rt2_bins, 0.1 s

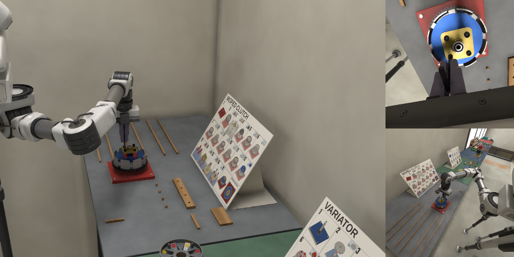R 605 13 150, 0 0 -100, 100 -6 0, 4. Base. Camera 347 -1602 903, 28 87 -40, 95 -30 3

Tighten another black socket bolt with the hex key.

0 128 128 128 129 128 173 255 128 128 128
